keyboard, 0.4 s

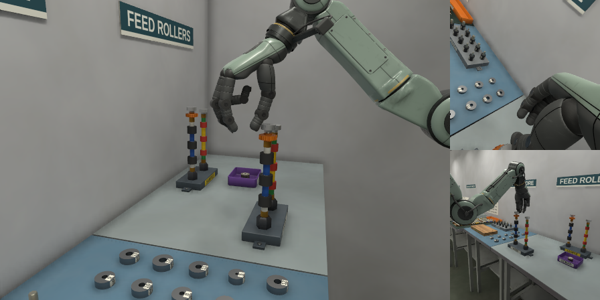R 42 93 623, 0 100 0, -99 0 -17, 25, tips 24 39 147, 31 83 150, 9 83 149, -13 48 80. Base. Camera 338, 0 23 97, 100 -2 0

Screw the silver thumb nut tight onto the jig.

> d26 q2 z12 thumb -2 -6 0 B 0 0 -0.1
